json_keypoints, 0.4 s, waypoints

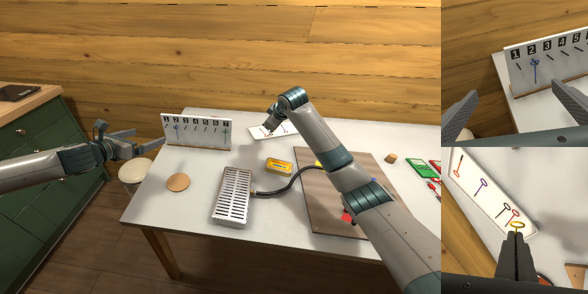R 841 -102 103, 61 11 -78, -69 57 -45, 1. L 663 369 132, 90 -23 -38, -25 -97 0, 128. Base. Camera 139 13 572, 75 10 -66, 14 -99 0
{"right": {"points": [768.3, -116.0, 196.7, 848.8, -108.5, 107.4, 834.1, -96.4, 97.7]}, "left": {"points": [555.5, 396.6, 177.8, 644.4, 297.0, 132.5, 681.7, 440.2, 132.5]}, "base": [0.0, 0.0, 0.000]}

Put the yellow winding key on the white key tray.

{"right": {"points": [846.9, -178.2, 179.0, 925.3, -160.4, 89.4, 916.5, -142.5, 87.5]}, "left": {"points": [555.5, 396.7, 177.7, 644.4, 297.1, 132.5, 681.7, 440.3, 132.4]}}
